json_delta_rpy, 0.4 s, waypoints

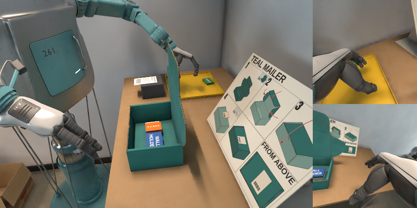R 431 -314 232, 14 36 -92, 98 -17 8, 96, tips 15 -12 123, 21 106 124, 4 106 125. L 510 349 105, 20 -35 -91, -83 -56 3, 68, tips 15 -5 124, 21 -88 125, 5 -88 126. Base. Camera 730 -556 512, -34 78 -52, 93 35 -9

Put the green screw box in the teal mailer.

{"right": {"thumb": {"thumb_x": -0.1, "thumb_y": 0.1, "thumb_z": 0.0}, "index": {"index_x": 0.1, "index_y": -0.1, "index_z": 0.0}, "middle": {"middle_x": -0.1, "middle_y": -0.1, "middle_z": 0.0}}, "left": {"position": {"x": 73.4, "y": 130.5, "z": -18.9}, "rotation": {"roll": 2.1, "pitch": -5.2, "yaw": 0.4}, "thumb": {"thumb_x": 0.0, "thumb_y": 0.1, "thumb_z": 0.0}, "index": {"index_x": 0.0, "index_y": 0.2, "index_z": 0.0}, "middle": {"middle_x": 0.0, "middle_y": 0.2, "middle_z": 0.0}}}
